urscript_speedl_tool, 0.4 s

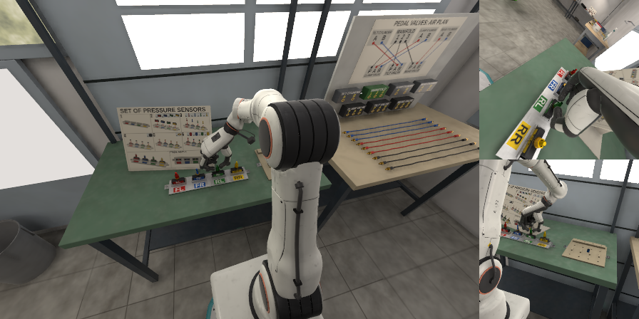R -103 575 530, -1 100 2, -93 0 -36, 6, tips 24 47 155, 25 87 156, 9 62 105, -14 57 94, -30 55 84. Base. Camera 1492, 0 70 72, 100 0 0

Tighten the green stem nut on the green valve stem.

speedl(in_tool([0.001, 0.001, -0.001, 0.00, 0.00, -0.40]), a=5)
rq_move(243)
set_thumb([0.000, 0.000, 0.000])
set_index([0.000, 0.000, 0.000])
set_middle([0.000, 0.000, 0.000])
set_ring([0.000, 0.000, 0.000])
set_little([0.000, 0.000, 0.000])
set_base([0.000, 0.000, 0.000])
